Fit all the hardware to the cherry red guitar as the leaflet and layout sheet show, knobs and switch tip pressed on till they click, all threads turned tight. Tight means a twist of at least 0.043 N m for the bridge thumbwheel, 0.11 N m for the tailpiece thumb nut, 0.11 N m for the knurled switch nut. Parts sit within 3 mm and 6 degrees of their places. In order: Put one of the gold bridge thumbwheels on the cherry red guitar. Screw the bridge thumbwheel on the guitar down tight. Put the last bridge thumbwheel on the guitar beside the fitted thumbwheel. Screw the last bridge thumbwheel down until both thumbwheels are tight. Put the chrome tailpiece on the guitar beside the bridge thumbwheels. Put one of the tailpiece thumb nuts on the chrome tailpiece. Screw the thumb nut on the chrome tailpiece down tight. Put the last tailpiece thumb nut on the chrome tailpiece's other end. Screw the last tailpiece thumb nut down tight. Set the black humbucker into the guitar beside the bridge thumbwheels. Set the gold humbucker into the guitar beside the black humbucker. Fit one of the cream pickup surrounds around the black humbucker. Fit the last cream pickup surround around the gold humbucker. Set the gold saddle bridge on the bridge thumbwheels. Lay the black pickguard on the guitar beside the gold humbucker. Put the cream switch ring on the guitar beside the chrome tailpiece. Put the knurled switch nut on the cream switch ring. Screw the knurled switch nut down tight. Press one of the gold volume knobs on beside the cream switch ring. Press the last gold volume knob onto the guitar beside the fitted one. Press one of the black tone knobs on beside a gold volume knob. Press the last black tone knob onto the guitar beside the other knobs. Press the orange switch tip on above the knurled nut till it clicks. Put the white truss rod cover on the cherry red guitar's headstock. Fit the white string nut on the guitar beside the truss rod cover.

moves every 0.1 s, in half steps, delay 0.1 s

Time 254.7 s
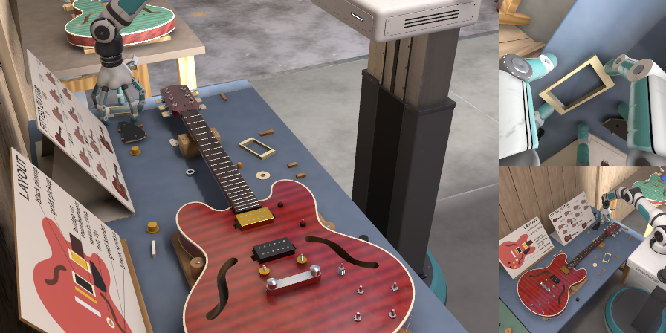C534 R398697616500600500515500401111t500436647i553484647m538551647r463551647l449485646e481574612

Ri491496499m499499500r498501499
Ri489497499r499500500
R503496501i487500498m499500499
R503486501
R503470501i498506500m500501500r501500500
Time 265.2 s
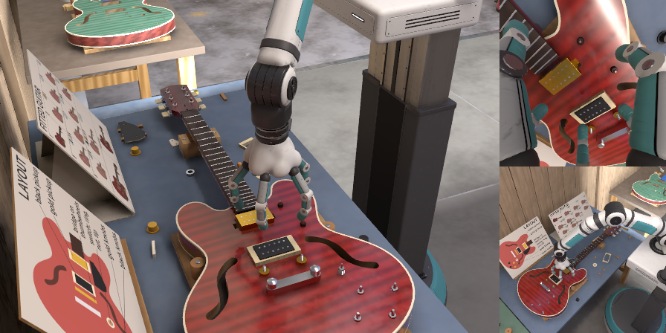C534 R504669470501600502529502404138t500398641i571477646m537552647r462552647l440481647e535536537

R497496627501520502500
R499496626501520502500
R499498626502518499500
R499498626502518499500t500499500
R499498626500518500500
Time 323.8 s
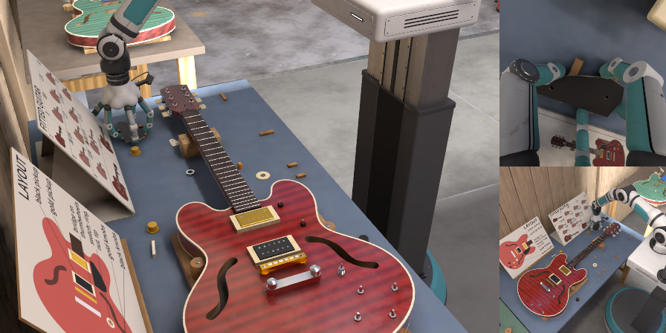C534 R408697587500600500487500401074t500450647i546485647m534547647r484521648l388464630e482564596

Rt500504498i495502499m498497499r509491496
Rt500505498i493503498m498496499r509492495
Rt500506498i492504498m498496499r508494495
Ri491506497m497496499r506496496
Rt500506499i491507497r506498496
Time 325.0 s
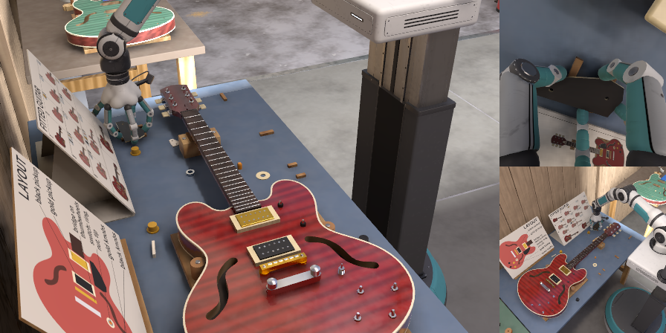C534 R408696586500600500487500401071t500453645i544486646m533547646r484521648l388464630e482564596

R501482502
R503472501
R505458497
R517440480
R537430461
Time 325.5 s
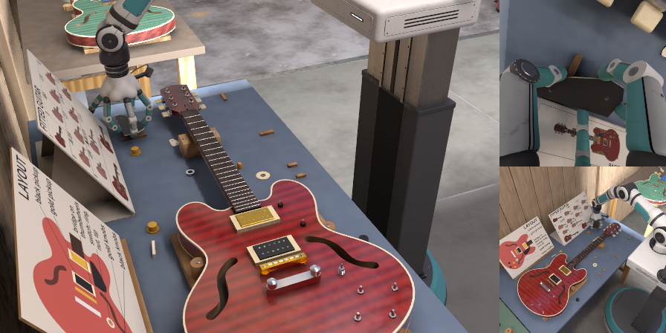C534 R408690586500600500487500401071t500454645i544486645m533547646r485522648l388464630e483558596

R556436438
R572452421500502500500
R581470412
R585480410
R585488410500500500500
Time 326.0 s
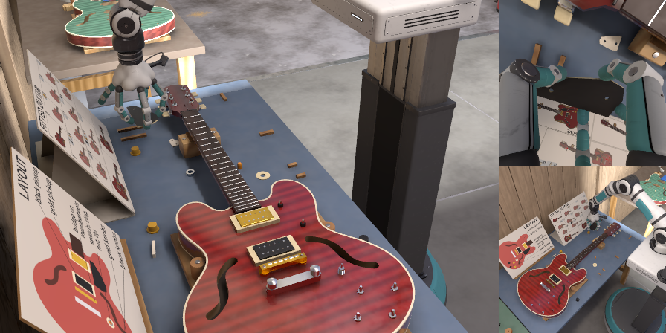C534 R424676569499600500486500401071t500454645i544486645m533547646r485522648l388464630e492539587

R584492408498502501500
R584496408498502501500
R584496408
R585498410
R585498410498502501500
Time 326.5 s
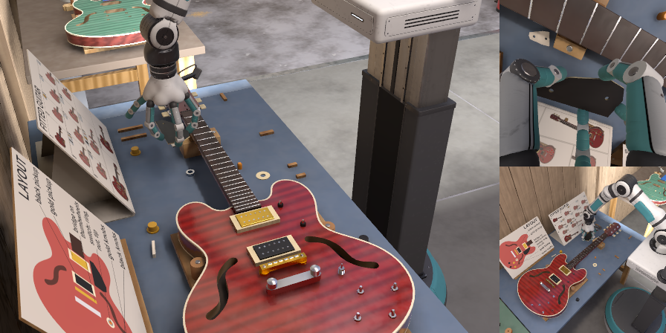C534 R446675545498600500485500401071t500454645i544486645m533547646r485522648l388464630e503531573

R584498408
R584498408
R583500411500502500500
R583498411
R585498410498502501500
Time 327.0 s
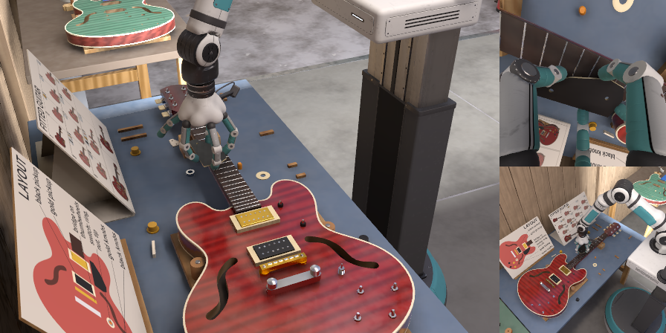C534 R469675520497600501483500401071t500454645i544486645m533547646r485522648l388464630e514528559

R585498410
R583500411
R582500409498500501500
R585500410498502501500
R583500411
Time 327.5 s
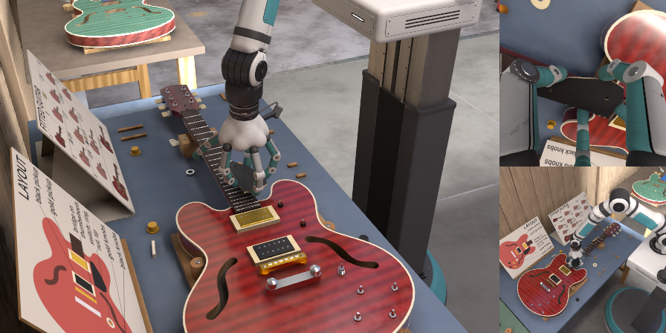C534 R492675496496600500482500402071t500454645i544486645m533547646r485522648l388464630e528530546

R577502416
R570506426
R553508444
R533512468
R515508486
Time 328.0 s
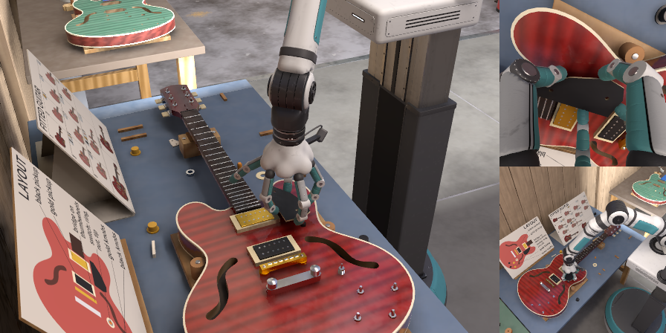C534 R511677475495600500481499402071t500454645i544486645m533547646r485522648l388464630e539535536

hold
hold
hold
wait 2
R500496504
hold
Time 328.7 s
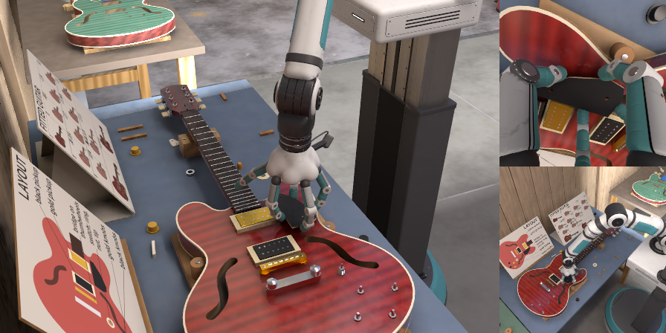C534 R513678473496600500481499402071t500454645i544486645m533547646r485522648l388464630e540537534

hold
hold
R502500504498502501500
R503504505
R504506507496502502500
R503508505
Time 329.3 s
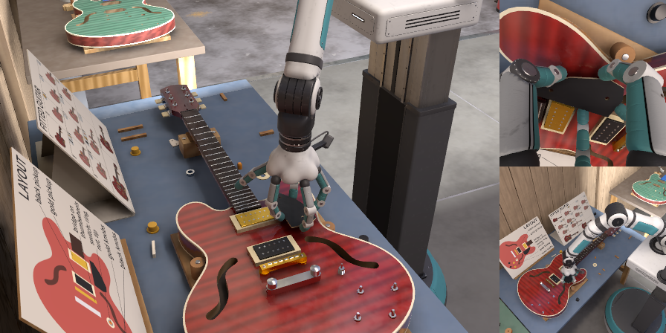C534 R513679474495600499481498402071t500454645i544486645m533547646r485522648l388464630e540537534

R502508504
R501508502
R501506502
Rt500494502i502500502m501498502r504493498
Rt500492503r506490497
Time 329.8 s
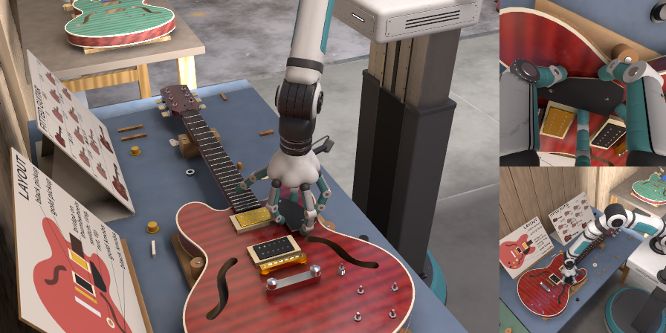C534 R513681474495600498480497402071t500454645i543486645m533547646r485522648l388464630e540538534

Rt500490503m501496503r507488496
Rt500497501i502502503m500496502r508488494
Rt500494499i511498501m504504501r501498497
Rt500495497i514498500m505509499r497505499
Rt500498498i512500499m505510498r496506499
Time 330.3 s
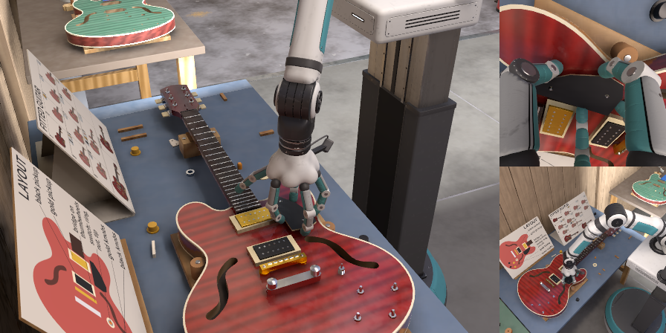C534 R513681473495600498480497402075t500446648i546483648m536546649r485518648l388464630e539538534

Rt500501499i510500498m501504498r496508500
Rt500503500i508499497m498499499r497505501
Ri504498498m497497500r499501502
Ri499497499r501499501
Rt500500501i494500501
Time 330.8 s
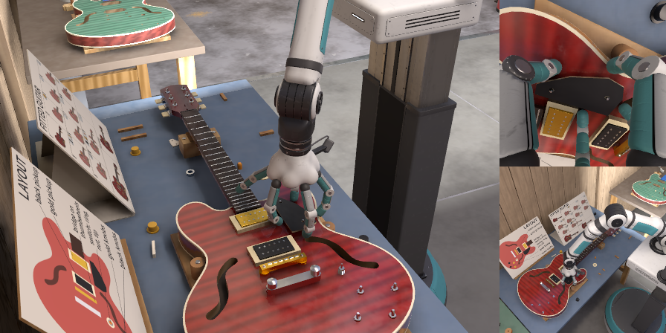C534 R513681474495600498480497402086t500444646i557483645m538552647r480526648l388464630e540538534

Rt500502501i494501502
Rt500503501
Rt500504500i492503502
Ri491503502
Rt500502499i489504501
R499494503t500498500i487505500
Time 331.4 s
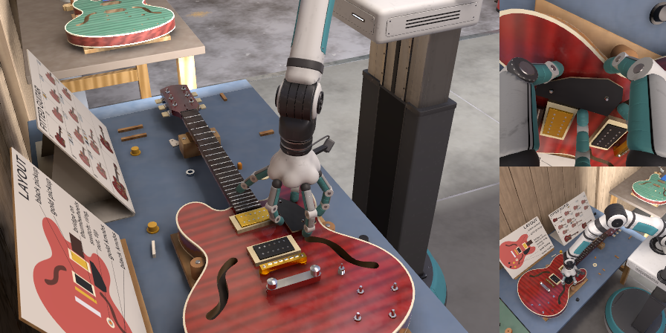C534 R513681474495600498480497402081t500448647i553482647m537551647r482525648l388464630e540538534

R499482503t500497500i486506498
R498480501t500497500i488504498
R499486503500500500500t500498500i495502498
R500496504i505498499r499501499
R501498502i508497500m500500499
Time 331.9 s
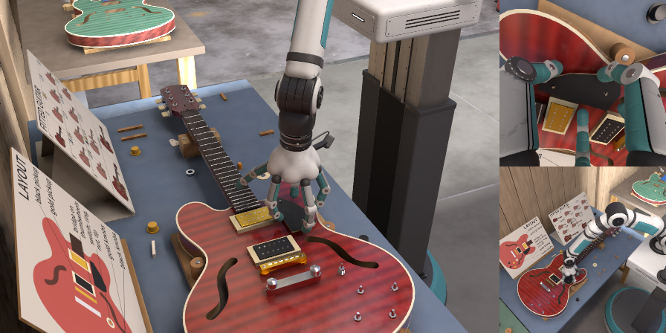C534 R513679474495600498480497402083t500445647i541487646m537551647r482525648l388464630e540536535

Ri508497500
hold
R502488504
R500478504
R499474503501500497500
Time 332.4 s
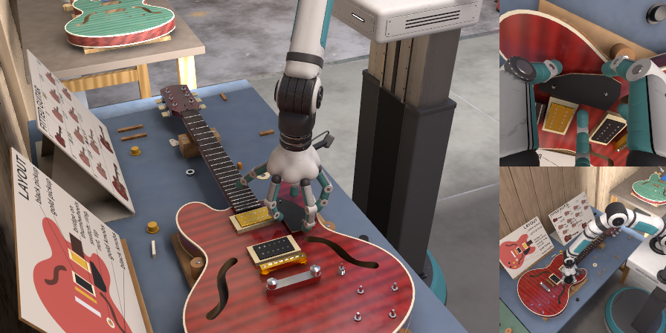C534 R513678474495600498480497402084t500445647i550484646m537551646r481526647l388464630e540536535

R501480502503500492500
R500488500503500492500
R501494502502500495500
hold
hold
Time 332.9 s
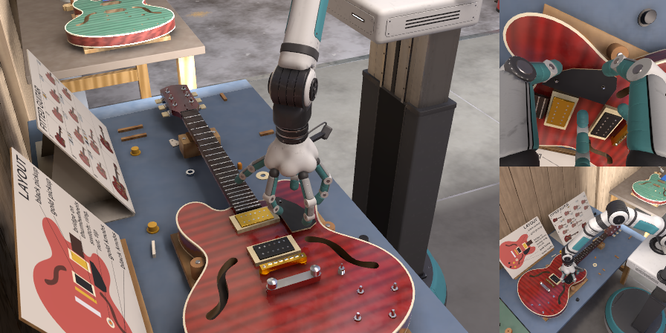C534 R513674474500600500480500402084t500445647i550483646m537551646r481526647l388464630e539534536

hold
Rt500497501i506498502m502502501r497504501
Rt500487503i524492502m506508502r488517505
Rt500475502i546485494m510514502r476533504
Rt500471499i546485489m511515500r472539499l499500500
Rt500479498i536489485m510515498r477532495
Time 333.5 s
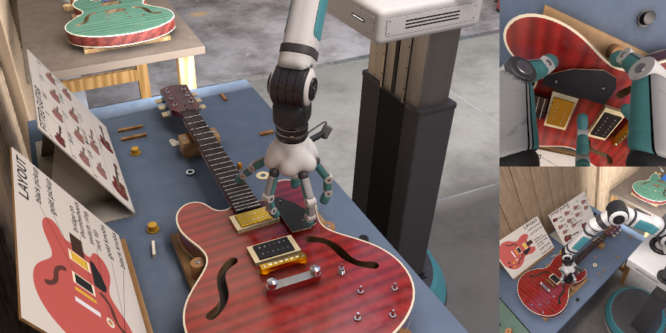C534 R513674474500600500480500402110t500433649i571477649m542558648r471540652l388464630e539534536

Rt500488497i521494488r486520494
Rt500494499i514496490
Rm502502500
Rt500499500r499501500
Rt500503500m500499500r501499500
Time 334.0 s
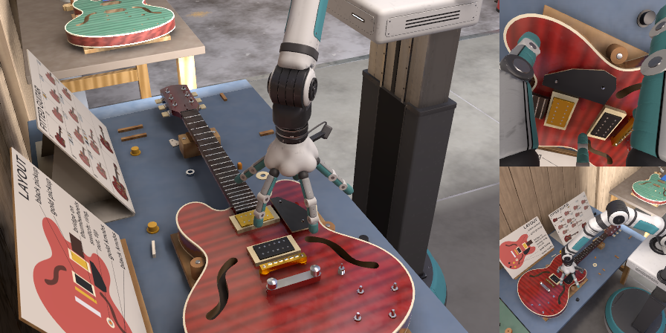C534 R513674474500600500480500402158t500409647i612464630m552573646r448572646l387464629e539534536

R499492512t500506500m497495500r503496500
R497486524t500509500m495493500r505493500
R494484537500504500500t500510500m494492500r506492500
R494488546500508500500t500510500m494492500r506492500
R491492549500514500500t500508500m494491500r506491500
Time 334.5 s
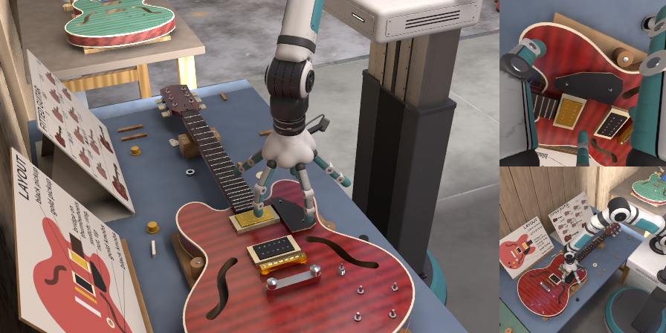C534 R512672479500600500478500402144t500420647i611464631m547565647r453565647l387464629e539531538

R492496551500522500500t500506500m494491500r506491500
R492496551500526500500t500505500m494491500r507491500
R492496551500528500500t500505500m493491500r507491500
R491496549500530500500t500506500m493491500r507491500
R492496551500530500500t500507500m493491500r507491500
